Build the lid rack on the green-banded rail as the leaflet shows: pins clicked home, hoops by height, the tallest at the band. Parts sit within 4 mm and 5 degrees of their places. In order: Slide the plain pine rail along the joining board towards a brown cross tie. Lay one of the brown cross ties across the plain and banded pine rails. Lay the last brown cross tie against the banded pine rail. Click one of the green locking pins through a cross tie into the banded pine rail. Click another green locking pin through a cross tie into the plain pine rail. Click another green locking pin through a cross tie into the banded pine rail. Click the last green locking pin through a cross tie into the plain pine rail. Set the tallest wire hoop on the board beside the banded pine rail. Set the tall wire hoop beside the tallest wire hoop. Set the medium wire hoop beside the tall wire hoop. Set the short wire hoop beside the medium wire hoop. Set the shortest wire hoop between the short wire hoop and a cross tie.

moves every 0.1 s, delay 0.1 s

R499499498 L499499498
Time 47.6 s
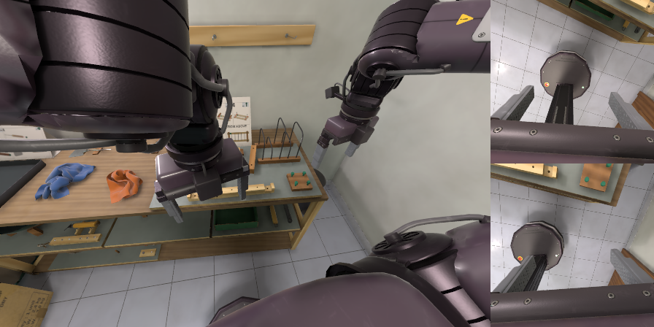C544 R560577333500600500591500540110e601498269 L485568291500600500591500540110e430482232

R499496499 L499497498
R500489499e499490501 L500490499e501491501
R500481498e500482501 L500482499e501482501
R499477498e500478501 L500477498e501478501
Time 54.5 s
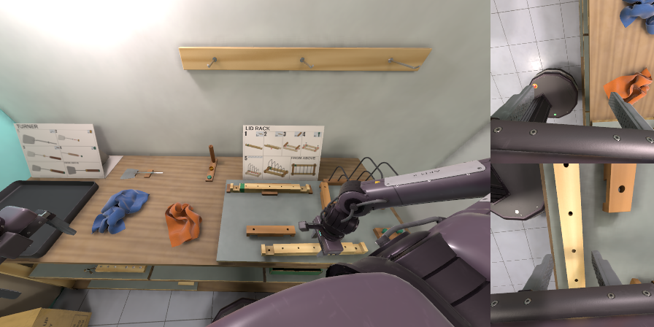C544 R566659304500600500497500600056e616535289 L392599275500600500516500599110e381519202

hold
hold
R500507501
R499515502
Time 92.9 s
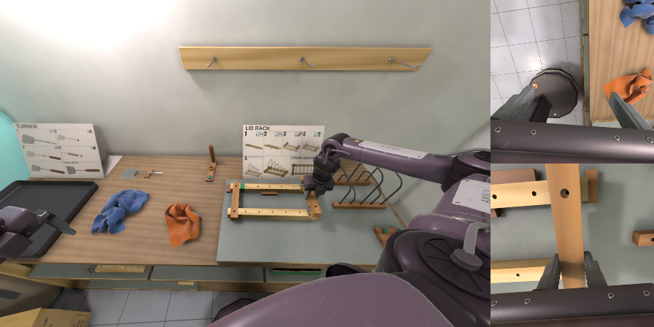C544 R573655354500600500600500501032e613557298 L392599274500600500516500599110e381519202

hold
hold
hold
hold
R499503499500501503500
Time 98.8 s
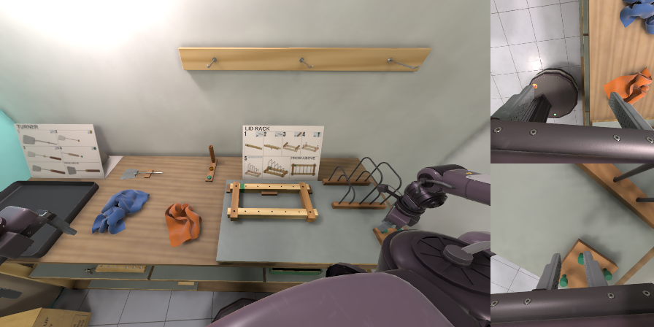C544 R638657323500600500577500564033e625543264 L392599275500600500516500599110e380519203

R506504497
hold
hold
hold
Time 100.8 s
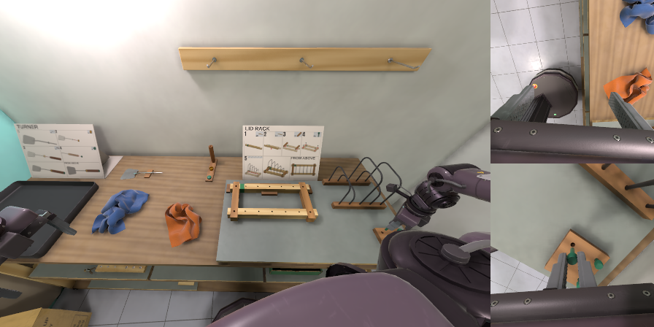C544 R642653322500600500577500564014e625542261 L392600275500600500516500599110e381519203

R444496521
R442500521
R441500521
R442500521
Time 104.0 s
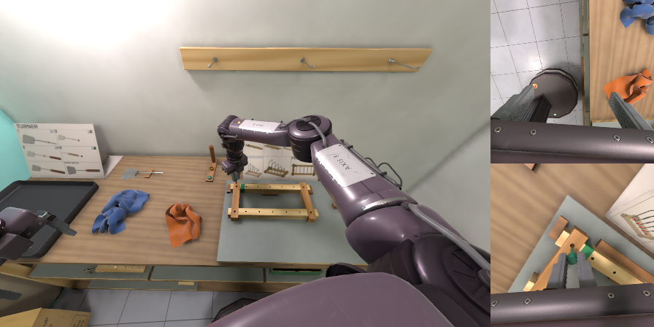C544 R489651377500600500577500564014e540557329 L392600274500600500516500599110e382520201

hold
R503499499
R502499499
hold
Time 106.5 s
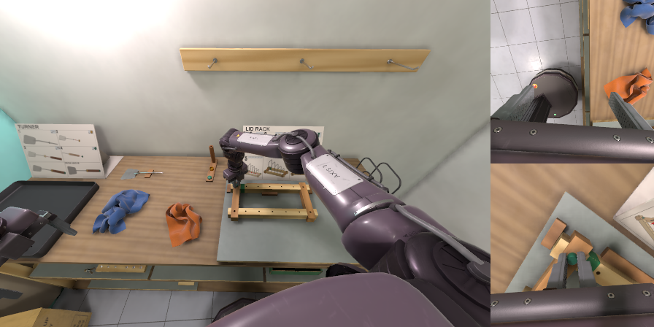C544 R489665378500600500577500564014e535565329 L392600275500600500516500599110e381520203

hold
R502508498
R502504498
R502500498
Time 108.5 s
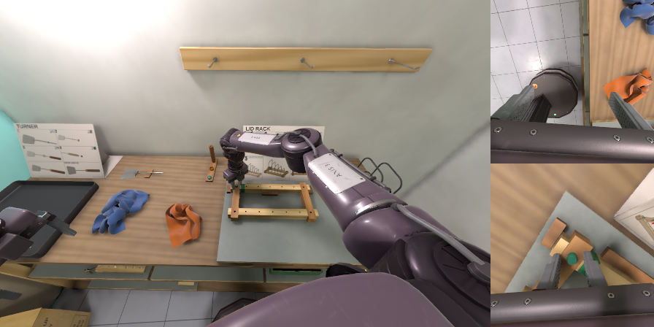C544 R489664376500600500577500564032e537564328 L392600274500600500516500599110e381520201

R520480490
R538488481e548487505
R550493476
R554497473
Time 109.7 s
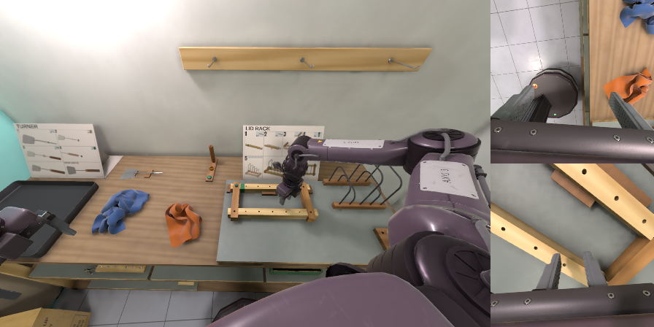C544 R547656349500600501577500564032e600554313 L392599274500600500516500599110e381519202

R554499475
R554499476
R554500477
R555500479
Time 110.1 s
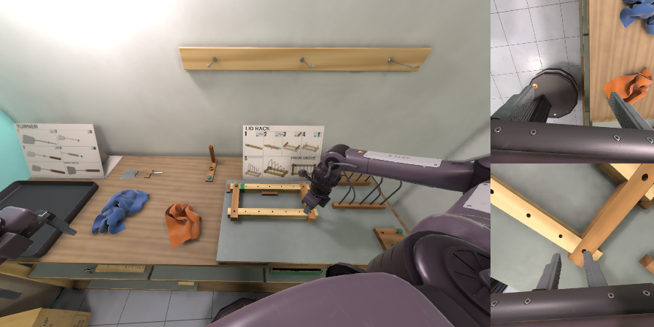C544 R571656339499600500577500564032e616554293 L392599275500600500516500599110e381519202

R556500482
R557500484e511500461
R557500486e508502465
R558499487e506499471
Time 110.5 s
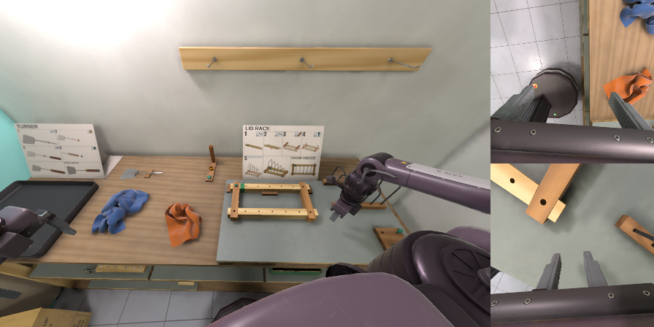C544 R596656332499600500577500564032e624553274 L392599275500600500516500599110e381519202

R558499488e503498477
R558500489500499499500e502498484
R557500489e502498489
R558500489e501498493
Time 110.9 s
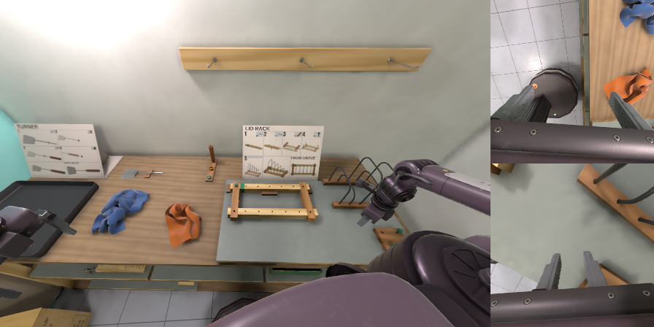C544 R622657327500600500576500565032e626553263 L392599275500600500516500599110e381519203

R558499489e500498497
R556499489e500497503
R551499490e499498508
R543500492e500499511
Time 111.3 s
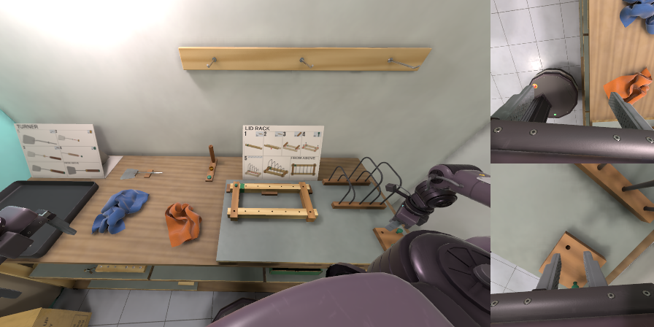C544 R647657323500600500576500565032e626552261 L392599275500600500516500599110e381519203

R529503494e500502510
R516506496
R506503499
R501500499
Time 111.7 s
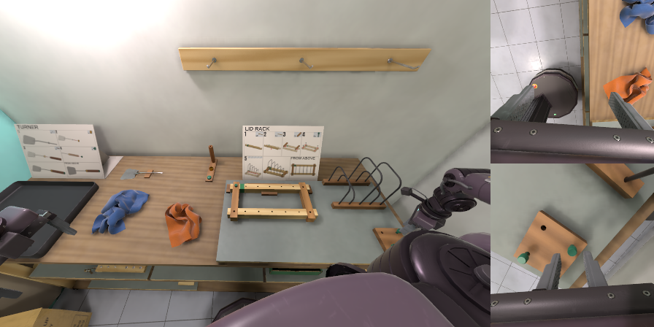C544 R658659322500600500576500565032e625552265 L392600275500600500516500599110e380519203

hold
R500499498
hold
hold
R498499499
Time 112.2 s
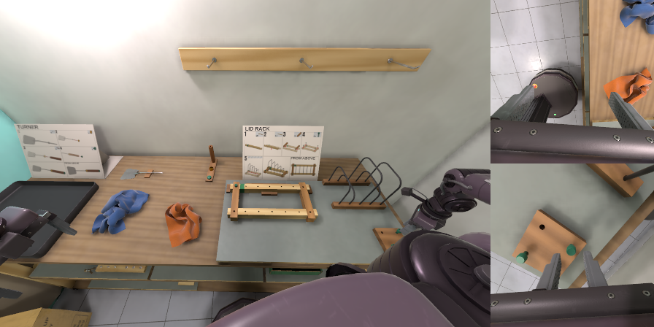C544 R658659321500600500576500565032e625552265 L392600275500600500516500599110e380519203

hold
hold
hold
R499505499
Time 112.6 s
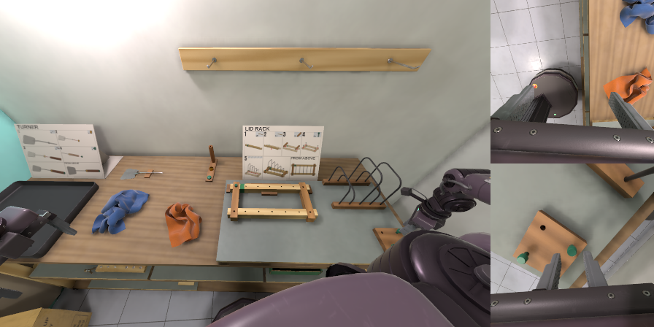C544 R658659322500600500576500565032e625552265 L392600275500600500516500599110e380519203

R498511500
R498512501
R499510500500500500468
R500505499
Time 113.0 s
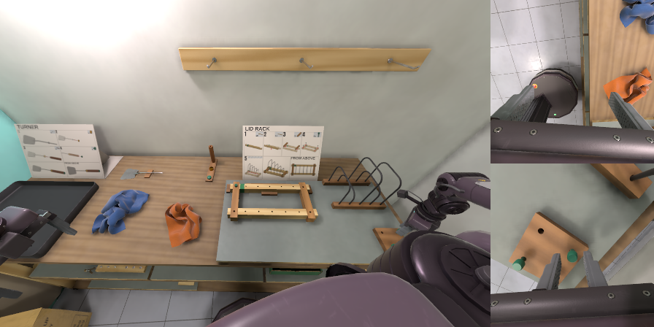C544 R657664322500600500576500564032e625553267 L392600275500600500516500599110e380519203

R500501498
hold
hold
hold
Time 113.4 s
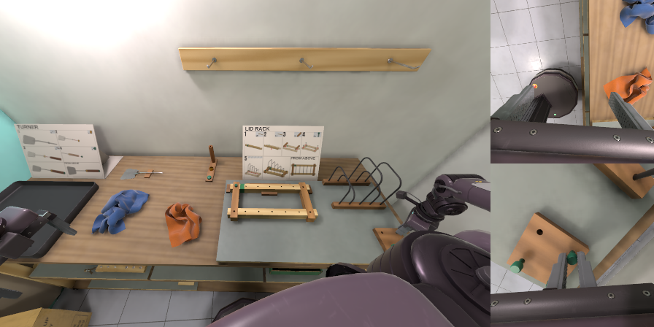C544 R658665322500600500576500565014e625553269 L392600275500600500516500599110e380519203

R500497499
R500490499
R499481499
R499472499
R495467499
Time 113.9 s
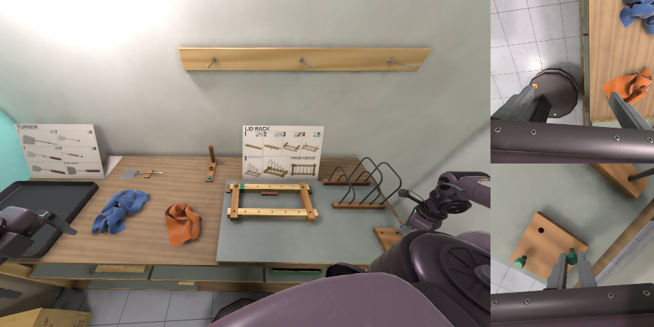C544 R658661322500600500576500564014e625552266 L392600275500600500516500599110e380519202

R476475502
R455486505e501502484
R444494507
R441498507
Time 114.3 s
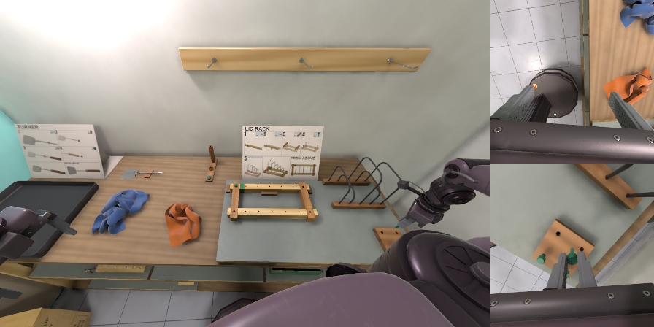C544 R647650323501600500576500565014e626550259 L392600275500600500516500599110e380519203

R440500506
R440500506
R440500507
R441500507e498506518
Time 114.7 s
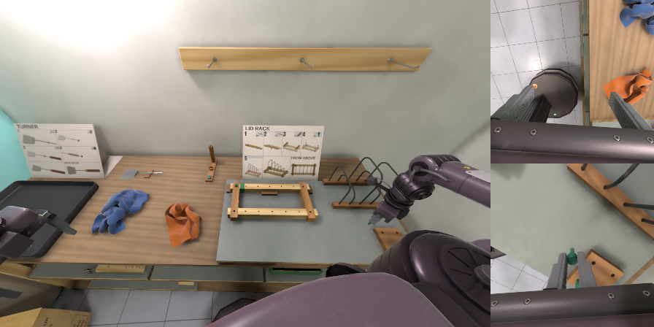C544 R622650326501600500576500564014e626551259 L392599275500600500516500599110e381519203

R441500506e498506522
R441500507e496504529
R441499507e494503534
R441500506
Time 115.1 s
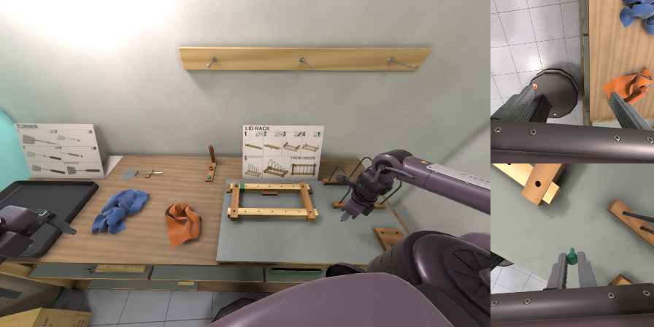C544 R595650329501600500576500564014e625553268 L392599275500600500516500599110e381519203

R441500507
R441500507
R441499507
R441499506
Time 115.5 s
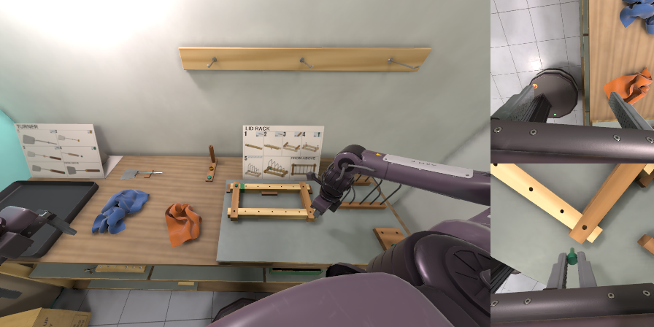C544 R569651332501600500576500565014e619553286 L392600275500600500516500599110e381519202

R441500506
R441500507e462500548
R441500507e457500545
R442499507e454501540
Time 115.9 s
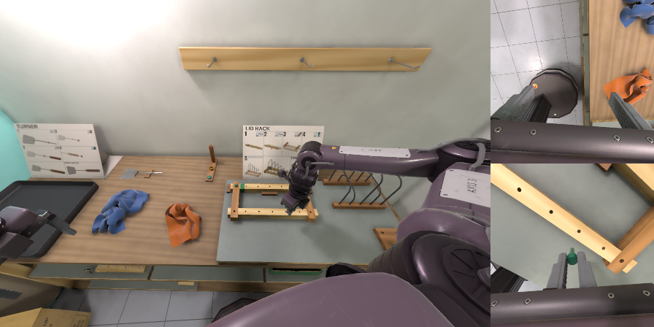C544 R543651335501600500576500565014e605554307 L392600275500600500516500599110e381519202

R442499506e452502535
R442500506
R442500507
R443499507
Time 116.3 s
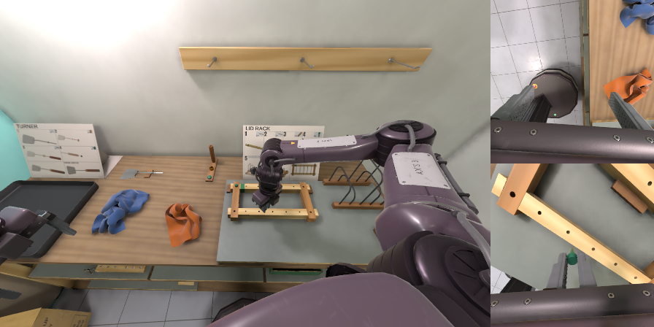C544 R518651338501600500576500565014e584555323 L392599274500600500516500599110e381519202

R448499506
R455500505e457502509
R468500503e468500505
R480499502e477500503
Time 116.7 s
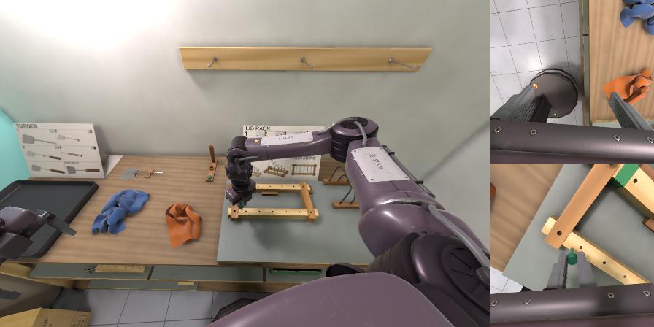C544 R494651341501600500576500565014e562557329 L392600274500600500516500599110e382519202

R491499501
hold
hold
hold
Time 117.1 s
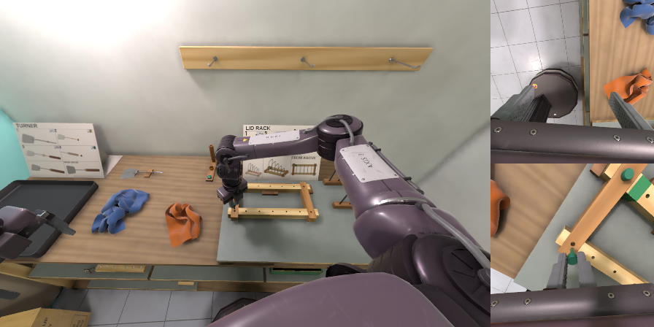C544 R489651341500600500576500565014e557556330 L392599274500600500516500599110e382519202

hold
hold
R502500500
R503500500
hold
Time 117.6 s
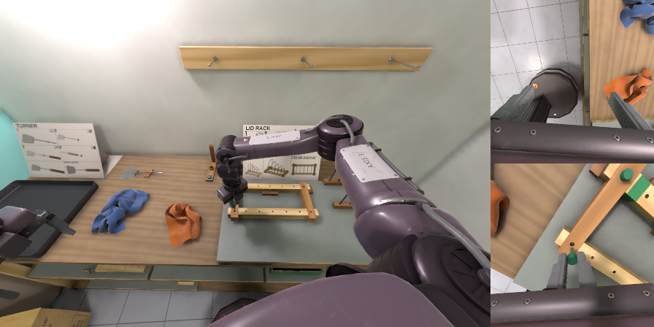C544 R489651341500600500576500565014e557556330 L392599274500600500516500599110e382519202

hold
hold
R500505499498500498500
R500510499496500496500e481500501
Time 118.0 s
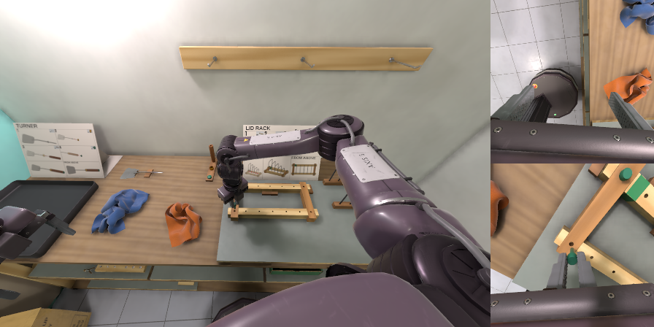C544 R489651342501600500576500565014e557556330 L392599274500600500516500599110e381519202

R500510499e483498501
R500508500499500499500e491500500
R501509499e496502499
R502508499
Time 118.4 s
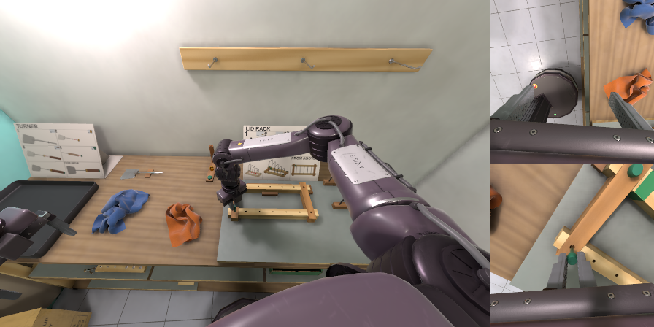C544 R489656341505600496576499565014e552557330 L392600274500600500516500599110e382519202

hold
R501505499
hold
hold
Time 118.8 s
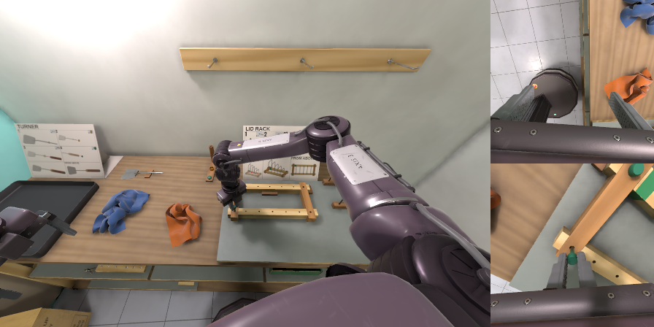C544 R488657342505600496576499564014e551557331 L392600275500600500516500599110e381520202

R501498499500500501500
R501492499e500492501
R501486500e499486501
R502485499e499487501
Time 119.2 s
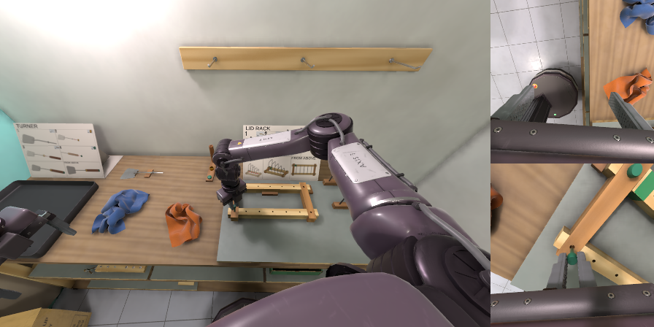C544 R488654341504600496576500564014e551555330 L392600274500600500516500599110e382519202

R502490498e499493501
Re498498500
hold
hold
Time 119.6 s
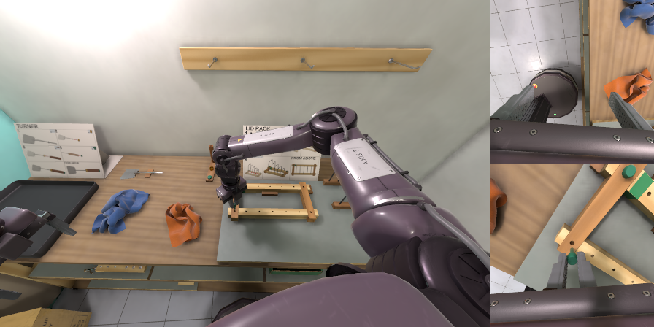C544 R489651342504600496576500565014e552552331 L392600274500600500516500599110e381519202

R501505500
R501510499
R501510499
R501509500
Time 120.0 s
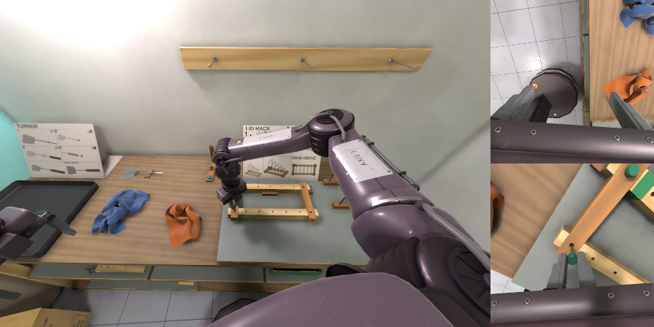C544 R489654341504600496576500564014e551553330 L392600274500600500516500599110e381519202

R501508499
R501507499
R501505499
hold
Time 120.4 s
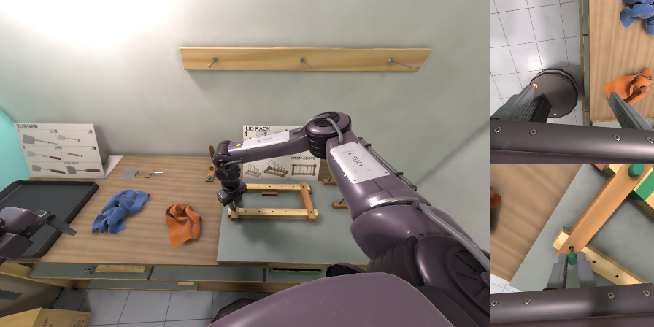C544 R488657342504600496576499564014e550555331 L392600274500600500516500599110e381520202

hold
R501499500
R501492499
R501486499
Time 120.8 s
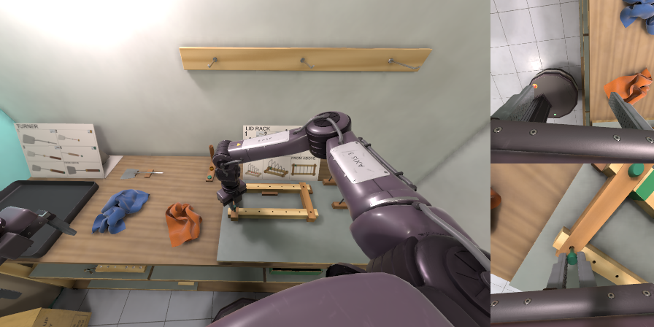C544 R489656342504600496576500565014e550555330 L392600275500600500516500599110e381519202

R501485499
R502491499
hold
R501499500
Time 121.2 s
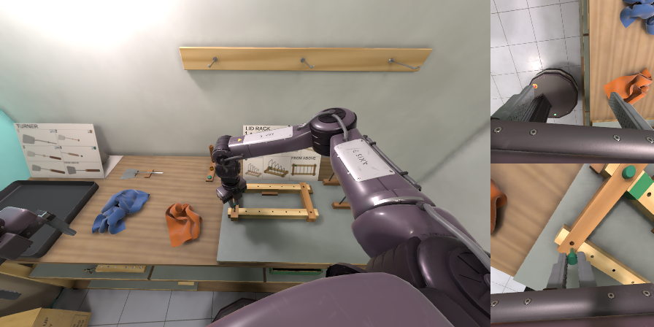C544 R489652342504600496576500565014e552552331 L392600274500600500516500599110e381519202

hold
R501500499
R501504499
R501508499
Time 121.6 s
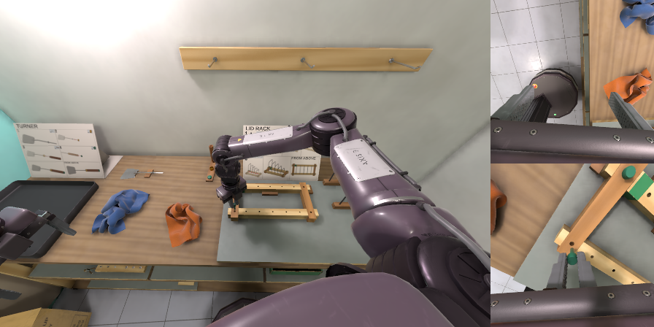C544 R489652342504600496576500565014e552552330 L392600274500600500516500599110e382519202

R501510499
R501509499
R501508499e495502500
R501507499
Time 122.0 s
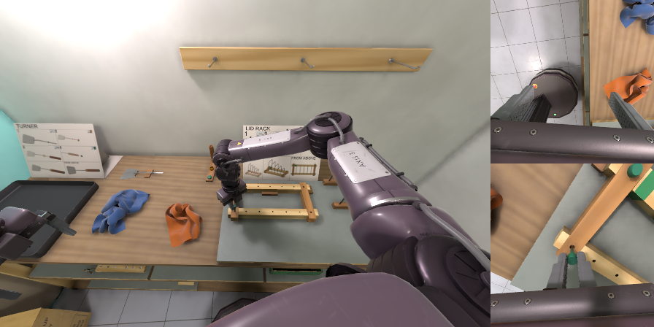C544 R488656341504600496576500564014e551555330 L392600274500600500516500599110e381519202

R501504499
hold
hold
R501498499
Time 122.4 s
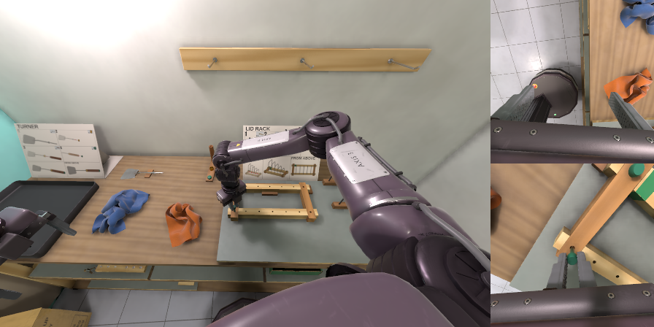C544 R488657342504600496576499565014e550555331 L392600275500600500516500599110e381519202

R501491499
R502485500
R502485499
R501491498
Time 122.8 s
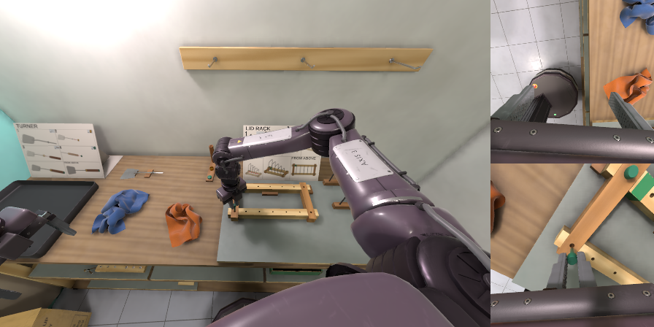C544 R489653341504600496576500565014e552553330 L392600274500600500516500599110e382519202

hold
hold
hold
R502505500
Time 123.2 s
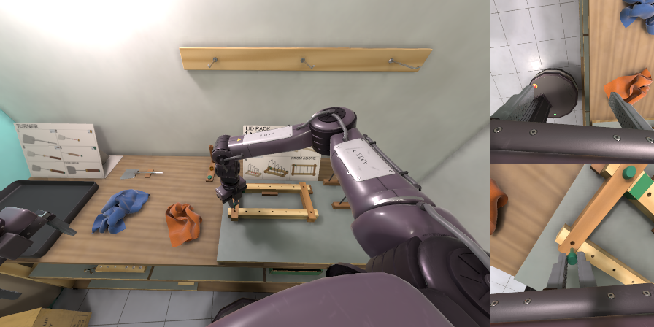C544 R488651341504600496576500565014e552552330 L392600274500600500516500599110e382519202

R503510500
R502510499
R501509499
R501508499
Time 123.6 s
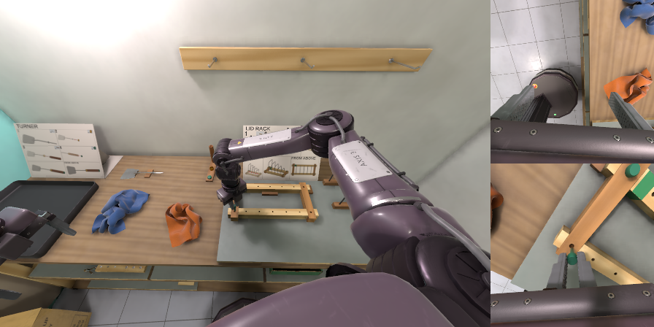C544 R489655341504600496576500564014e551554330 L392600274500600500516500599110e381519202

R501507499
R501504500
hold
hold
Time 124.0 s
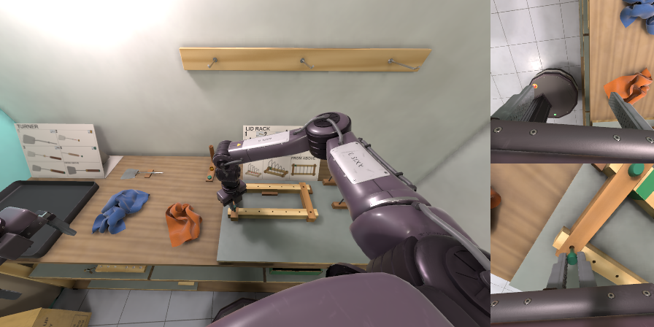C544 R488657342504600496576499565014e550555331 L392600275500600500516500599110e381520202

R501498500
R501491500
R502485499
R502485498e501491501
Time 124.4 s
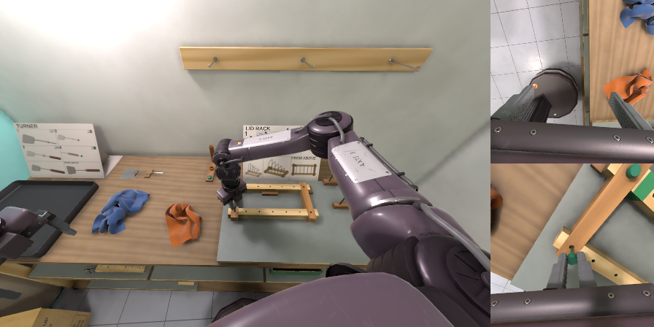C544 R489654342504600496576500564014e551554330 L392600274500600500516500599110e382519202

R502491498e498492500
Re497497500
hold
hold
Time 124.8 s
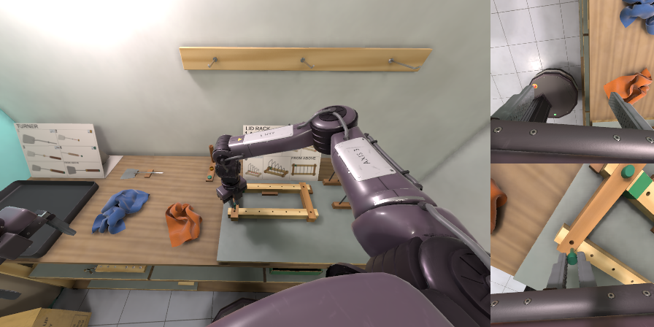C544 R489651342504600496576500565014e552551331 L392599274500600500516500599110e381519202

R500505500502500502500
R500510500504500504500
R501511500
R501509500
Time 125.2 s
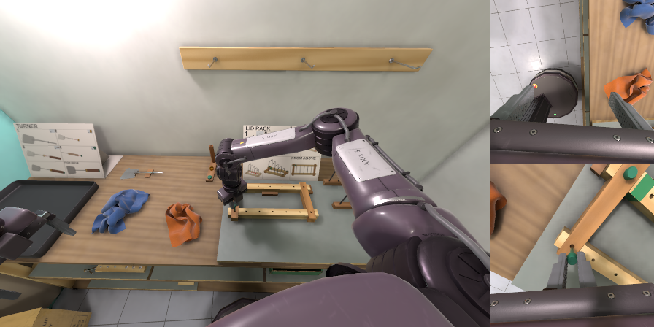C544 R489654342501600499576500564014e553552330 L392600274500600500516500599110e382519202

R500509500
R500508500
R501504499
hold
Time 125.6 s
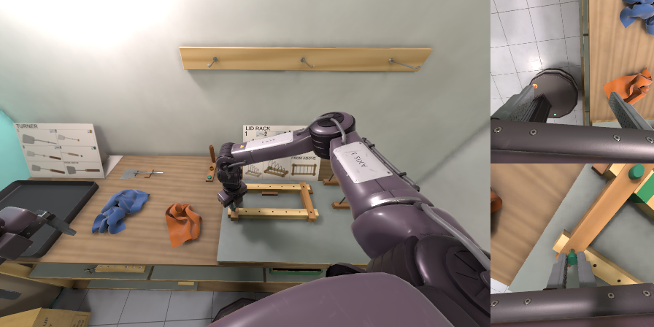C544 R488658342501600499576500565014e553555330 L392600274500600500516500599110e382519202

hold
hold
R501504500
R501509500
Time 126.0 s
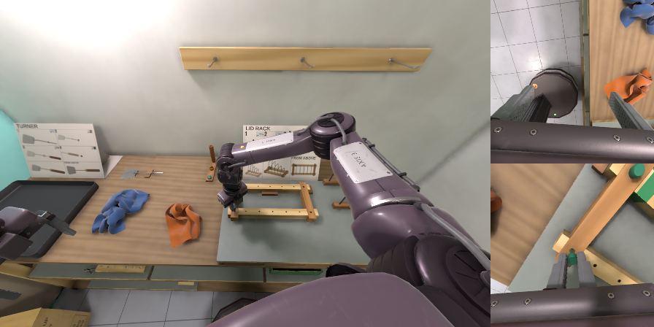C544 R488658342501600499576500564014e553555330 L392599274500600500516500599110e381519202

R501511499
R501512499
R501513499
R501515499
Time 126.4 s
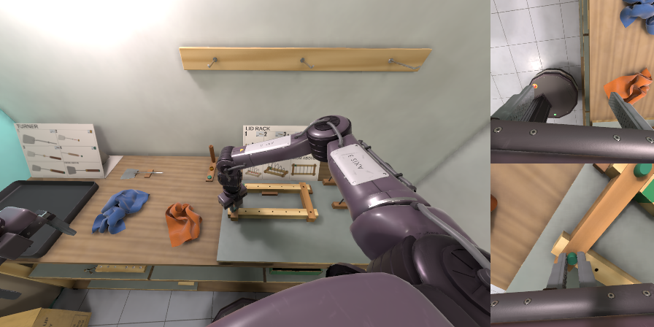C544 R488662342501600499576500564014e552557331 L392600275500600500516500599110e381519202

R501517499
R501516500
hold
hold
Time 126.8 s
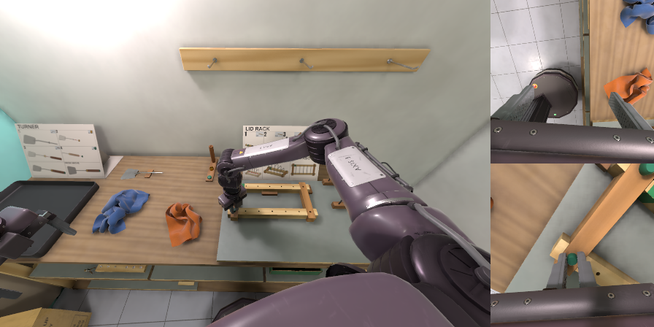C544 R488664343501600499576500565015e550559331 L392600275500600500516500599110e381519203

hold
R502508499
R502504499
R501499499
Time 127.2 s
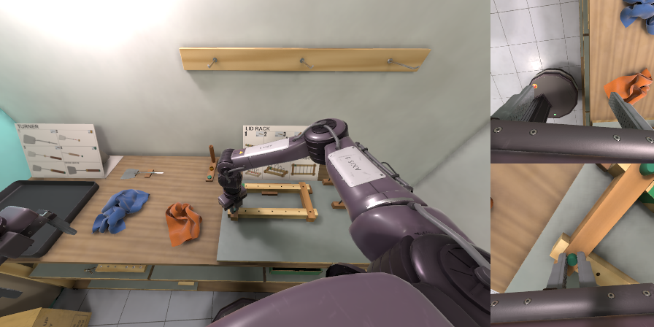C544 R488664343501600499576500565014e551559331 L392600275500600500515500599110e381519203

R501496499
R501495499
hold
hold
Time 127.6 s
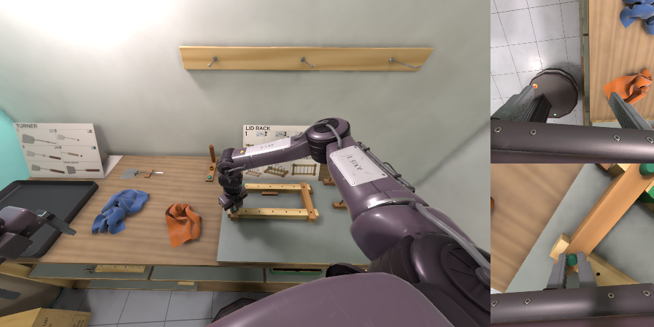C544 R488663342501600499576500565014e552558330 L392599274500600500516500599110e382519201

hold
R501501500
R501502500501500500518
hold
